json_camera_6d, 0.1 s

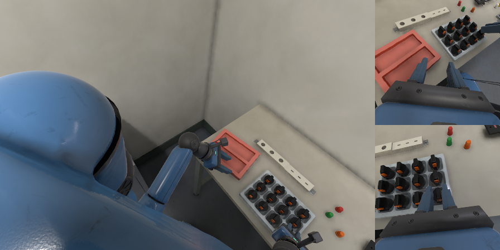R 385 391 660, 56 10 82, 59 65 -48, 24. L 168 167 754, 73 47 50, -11 80 -59, 49. Base. Camera 1603, 0 -59 -80
{"right": {"position": [0.385, 0.391, 0.660], "rotation": [0.580, -0.755, -0.307, 0.588, 0.648, -0.483], "gripper": 0.024}, "left": {"position": [0.168, 0.167, 0.754], "rotation": [0.675, -0.379, -0.633, -0.107, 0.799, -0.592], "gripper": 0.049}, "base": [0.000, 0.000, 0.000]}

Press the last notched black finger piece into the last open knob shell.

{"right": {"position": [0.382, 0.389, 0.621], "rotation": [0.580, -0.754, -0.307, 0.588, 0.649, -0.483], "gripper": 0.024}, "left": {"position": [0.168, 0.167, 0.754], "rotation": [0.675, -0.379, -0.633, -0.107, 0.799, -0.592], "gripper": 0.049}, "base": [0.000, 0.000, 0.000]}
